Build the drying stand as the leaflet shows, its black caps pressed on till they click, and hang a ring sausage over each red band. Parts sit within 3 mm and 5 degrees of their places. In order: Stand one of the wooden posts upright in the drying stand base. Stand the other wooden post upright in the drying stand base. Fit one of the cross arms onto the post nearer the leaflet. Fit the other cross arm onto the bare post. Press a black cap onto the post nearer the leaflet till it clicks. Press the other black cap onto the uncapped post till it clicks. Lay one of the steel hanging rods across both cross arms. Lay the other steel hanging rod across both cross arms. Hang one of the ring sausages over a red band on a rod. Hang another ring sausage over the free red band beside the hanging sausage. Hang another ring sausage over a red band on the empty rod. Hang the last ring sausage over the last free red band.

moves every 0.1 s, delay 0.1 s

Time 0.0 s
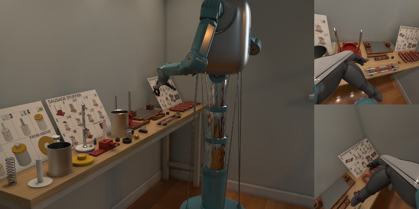C512 R568563853420559495505516599096t515488623i521606624m504606625e664512793 L515582747553565555585467458096t515512623i521394624m504394625e549529649

hold
R495501496501498499500t500506501i500494501m500494500 L501500500t500494501i500506501m500506500
R486503491502495499500t500511501i500489501m500488500 L502500500500501500500t500489501i500511501m500512500
R475505484504491498500t500511501i500488501m500488500 L504501499500501501500t500489501i500512501m500512500
R465507476506488497500t500512500i500488500m500488500 L504502499500502501500t500488500i500512500m500512500
R458508472507485496500t500512500i500489500m500488500 L506502498500502501500t500488500i500511500m500512500
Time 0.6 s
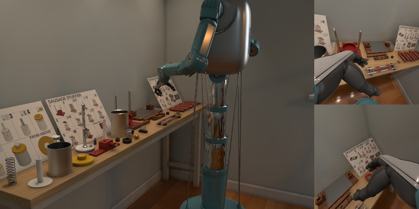C512 R559565847422562489494510599077t515501624i521592626m504593625e660516794 L517582746553565554584468456077t515499624i521408626m504407625e550529649

R456508470507484496500t500512500i500489500m500488500 L506502498500502501500t500488500i500511500m500512500
R456507469507484496500t500513500i500489500m500488500 L508502498500503501500t500488500i500511500m500512500
R457507469507485496500t500511500i500489500m500488500e475516515 L508502498499503502500t500497500i500501500m500501500
R457507469507485496500t500510500i500495500m500495500 L508502497499503502500t500490499i500506499m500503499
R457507468506485496500t500502500i500495500m500495500 L508502497500504502500t500498500i500504500m500504500
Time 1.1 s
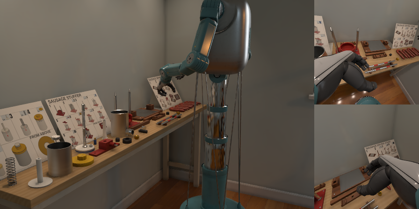C512 R536570830432570477467499594042t515518624i521576626m504575625e647526800 L520583745554567551583470453052t515486624i521420625m504419625e551528647

R456506468506485496500t500502500i500497500m500497500 L508501497500504502500t500497500m500505500
R456506468507485496500i500496500m500498500 L508501497500503502500i500501500m500500501
R457505468507485496500t501511498i500492498m500496499 L507501497500503501500t501489499i500507499m500502500
R457505467506485496500t500502500i500498500m500499500 L506501497500503501500t500499500i500501500
R457505467506485497500i500502500e457508513 L505500498500503501500t500494499i500504499m500504499
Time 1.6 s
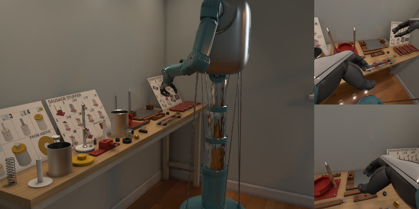C512 R515573814444577470444492583031t516524624i521569625m504572625e631532805 L524584744555569548581472448039t516479624i521427625m504423625e552528645

R457505467506485497500 L504501498499503501500t499504500i500497500m500501500
R458504468506486496500i500502500 L503500498499502501500
R459503468506487496500 L502500498500502501500i500497501
R466503473505489497500 L502500499
R476502480503492498500 L501500499500501501500
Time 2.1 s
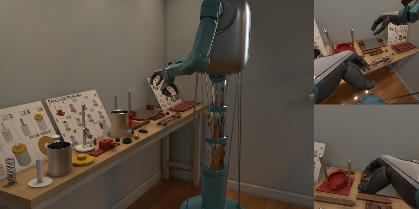C512 R494576796457584467425487565035t515522624i521572625m504572625e607535808 L526584742555570545579474445041t515481624i521425625m504425625e551527644

R487501489502495499500
hold
hold
R500500500
hold
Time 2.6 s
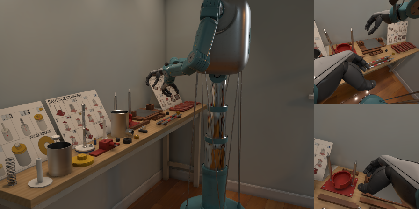C512 R489576793461586466421487560035t515522624i521572625m504572625e599535808 L526584742555570545579474444042t515481624i521425626m504425625e551527644

R500502500 L500502500
R500507500e502509493 L500507500e501507500
R500513500e503517487 L500513500e501515500
R500519499e503523486 L500520500e502521500
R500524500e502524487 L500524500e502523502
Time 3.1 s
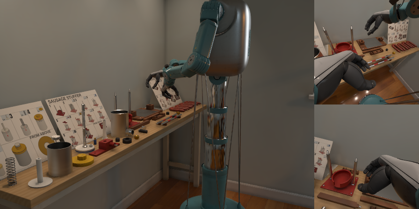C512 R489581792461585466421487560035t515522624i521572625m504572625e600538805 L526588742555570545579474444042t515481624i521425626m504425625e552530644

R500528500e501524487 L500527500e502523502
R500525500e501523490 L500524500e501522501
R500521500e501522492 L500522500e500522500
R500520500e501522493 L500521500e500522500
R500521500e500522494 L500521500e501522500
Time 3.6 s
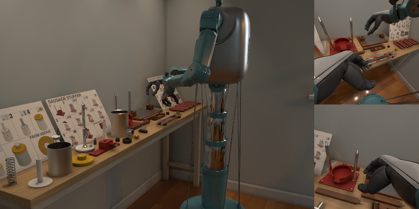C512 R489593792461585466421487560035t515522624i521572625m504572625e600551799 L526601742555570545579474444042t515481624i521425626m504425625e552542645

R500521500e500522494 L500521500e501522500
R500521500e500522494 L500520500e500522500
R500521500e500522494 L500521500e500522500
R500521500e500522493 L500521500e500522500
R500521500e500522493 L500521500e501522500
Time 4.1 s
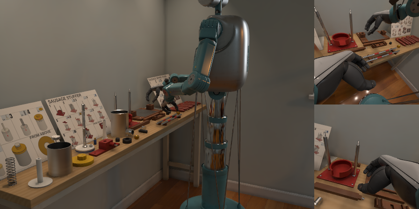C512 R489605792461585466421487560035t515522624i521572625m504572625e600562796 L526612742555570545579474444042t515481624i521425626m504425625e553554645

R500521500e500522492 L500521500e501522500
R500518500e500522492 L500518500e501521499
R500513500e500520492 L500513500e500519498
Re500511492 Le500511499
hold
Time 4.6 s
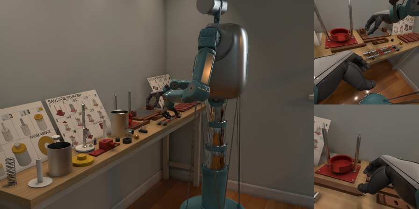C512 R489614792460585466421487560035t515522624i521572625m504572625e600575791 L526621742555570545579474444042t515481624i521425626m504425625e553566644

hold
hold
hold
R493496495499498498500e491499508
R485491489499495496500e481498517
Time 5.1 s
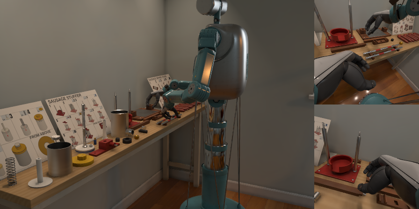C512 R489614792461586466421487560035t515522624i521572625m504572625e600575791 L526621742555570545579474444042t515481624i521425626m504425625e553566644

R477489482501492493500e467494522
R473492476503492491500e459490521
R476506471508493494500e463490513
R482523470512495499500e472492504
R489534477510497502500e482495497
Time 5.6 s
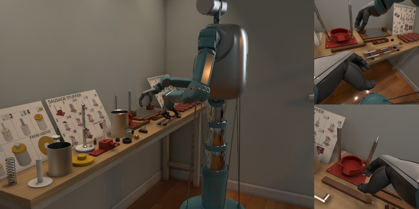C512 R477613780475592469413492549035t515522624i521572625m504572625e584571799 L526621742555570545579474444042t515481624i521425626m504425625e553566644

R493536486505498503500e489497491
R497530494502498502500e494498491
R500521498
R500511500
hold
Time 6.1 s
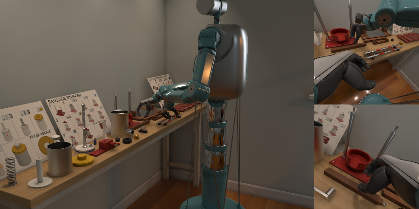C512 R475628775473593475412486545035t515522624i521572625m504572625e578569796 L526621742555570545579474444042t515481624i521425626m504425625e553566644

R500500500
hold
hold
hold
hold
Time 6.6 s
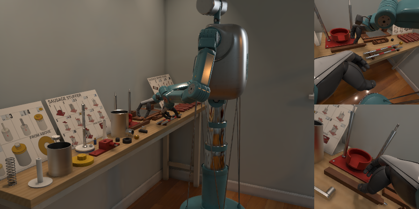C512 R475628775473593475412486545035t515522624i521572625m504572625e578569796 L526621742555570545579474444042t515481624i521425626m504425625e553566644

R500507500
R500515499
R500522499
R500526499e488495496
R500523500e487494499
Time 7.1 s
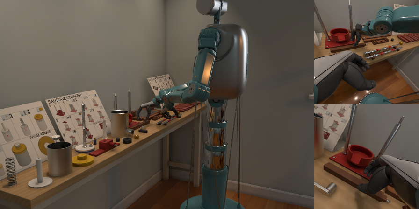C512 R475637775473593475412486545035t515522624i521572625m504572625e575568794 L526621742555570545579474444042t515481624i521425626m504425625e553566644

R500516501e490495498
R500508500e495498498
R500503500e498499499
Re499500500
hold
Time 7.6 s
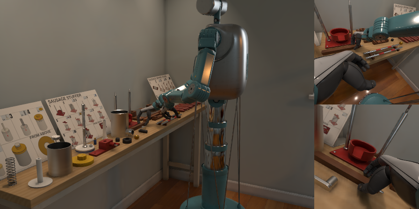C512 R475641775473593475412486545035t515522624i521572625m504572625e572567793 L526621742555570545579474444042t515481624i521425626m504425625e553566644

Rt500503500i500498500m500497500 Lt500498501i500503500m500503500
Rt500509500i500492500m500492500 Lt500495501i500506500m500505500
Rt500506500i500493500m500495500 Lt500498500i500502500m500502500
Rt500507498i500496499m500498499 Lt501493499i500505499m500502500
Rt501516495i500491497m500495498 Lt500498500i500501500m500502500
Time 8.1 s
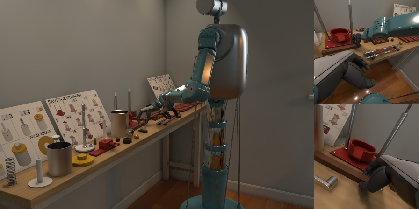C512 R475641775473593475412486545023t515528625i521566625m504566625e572567793 L526621742555570545579474444035t515478625i521429626m504428625e553566644

Rt502523492i499486495m500492497 Lt500493499i500505499m500503499
R500498500t502522493i499486496m500492498 Lt501488497i500508498m500504498
R500489500t502520493i499486496 L500500500500501500500t500501500i500499500m499500500
R500478500 L500500500500502500500m500499501
R500467500502499501500 L499500500500503501500
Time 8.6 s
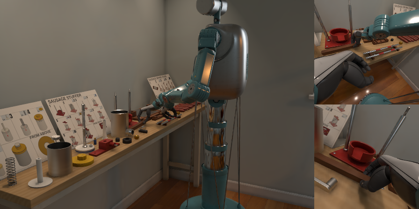C512 R475638775473593475412486545016t515532623i521564625m504564625e573567794 L526621742555570544578474443023t516470623i521434624m504431624e553566644

R502460499503496503500 L499500500500503501500
R503466499506492506500 L499499501500504501500
R504476499508488508500 L500499501500505501500t500501500
R504484499510487509500e509500519 L499500501501506501500
R504486498510487509500 L499500500501506501500
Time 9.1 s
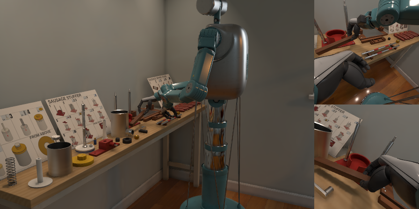C512 R476621775466592482409472529016t515533623i520564625m504564625e581569804 L526621742558571540574476437031t515476624i521430625m504430625e549565645

R504487498510487509500 L498499500500506501500
R505488497509487509500 L499499501500507501500
R505488498509487509500 L499499501500507501500
R504488498510487509500 L499500501500507501500
R504488498510487509500 L499500501500506502500
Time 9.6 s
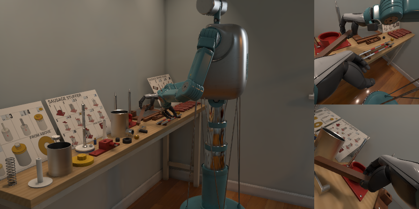C512 R478614774454588490411454500016t515533623i520564625m504564625e585569812 L525621742561572533566478428031t515476624i521430625m504430625e544564646

R504488497509487509500 L500500501500506502500
R504488497509487509500 L500499501500505501500
R504488497510487509500 L499499501500505501500
R504488497509488509500 L499500501500504501500
R504489498508489508500 L500500501500503500500
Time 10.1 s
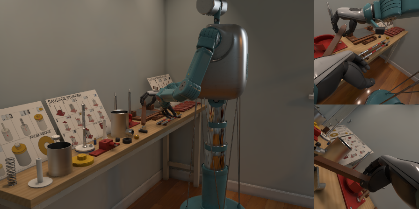C512 R480608773442581493423443471016t515533623i520564625m504564625e587567819 L525621743561574527559479422031t515476624i521430625m504430625e541563648

R503491498506491506500 L500500500500502500500
R501494499505494504500
R501497499502497502500 L500500500500501500500
L500500500
hold
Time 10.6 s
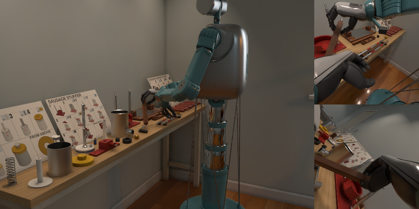C512 R481605772437578493431440460016t515533623i520564625m504564625e588566822 L525621743562574526557479421031t515476624i521430625m504430625e540563648

R500500500500500500500
B500500499
B504496492
B512490480
B520483465
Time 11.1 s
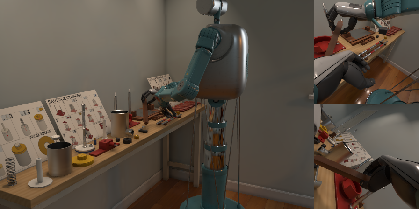C512 R481605775437577494430440460016t515533623i520564625m504564625e588566823 L525621745563574525556480420031t515476624i521430625m504430625e539563650

L498501503500500500500 B526477452
L499500502 B531471441
B535467434
B538465430
B538464429
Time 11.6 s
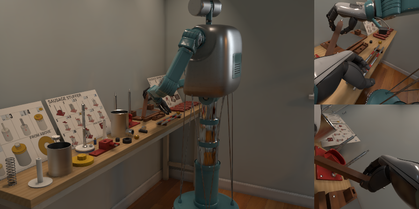C512 R482605818437578507423440476016t515533623i520564625m504564625e596566840 L519621779566574511538480410031t515476624i521430625m504430625e516563679

B536465430
B534468436
B530473444
B524479455
B517485468
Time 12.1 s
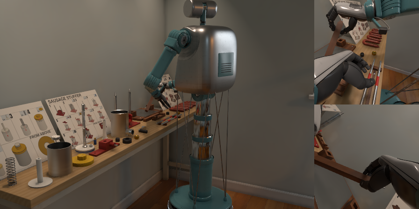C512 R495605866441578522420440496016t515533623i520564625m504564625e612566860 L522621820567574494515479403031t515476624i521430625m504430625e493563725

B509492482
hold
hold
Rt503519493i500486495m500492497
hold
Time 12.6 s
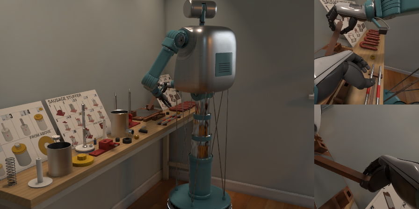C512 R499605874442578525420440499016t515533623i521564625m504564625e617566864 L523621826567574492510480403031t515476624i521430625m504430625e490563737

hold
hold
hold
R499499500502499500500 L498499499501504501500
R498497502503498501500 L496499499502508501500
